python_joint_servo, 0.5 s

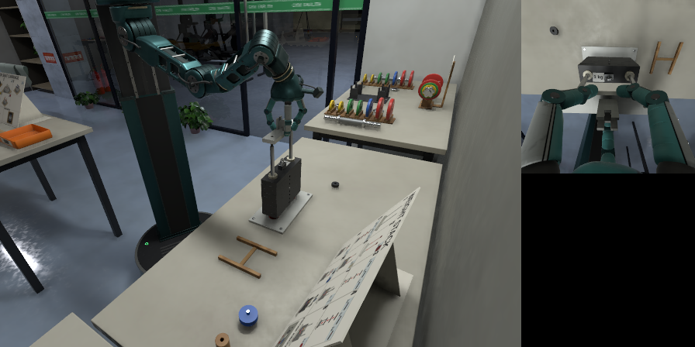R joints -25 63 59 38 -102 127, 580 306 305, -3 0 -100, 5 -100 0, 43, tips 0 -26 151, 20 12 151, -34 20 153. Torso joints 660. Base. Camera 1275 -117 636, -78 37 -51, 45 89 -4
arm.servo_j([-0.432, 1.094, 1.026, 0.668, -1.783, 2.223])
arm.gripper.move(0.043)
arm.move_thumb(0.000, -0.026, 0.151)
arm.move_index(0.020, 0.012, 0.151)
arm.move_middle(-0.034, 0.020, 0.153)
torso.move(0.660)
base.move(0.000, 0.000, 0.000)

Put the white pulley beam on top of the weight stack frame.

arm.servo_j([-0.432, 1.080, 1.030, 0.666, -1.776, 2.217])
arm.gripper.move(0.027)
arm.move_thumb(0.000, -0.023, 0.150)
arm.move_index(0.011, 0.006, 0.147)
arm.move_middle(-0.020, 0.011, 0.149)
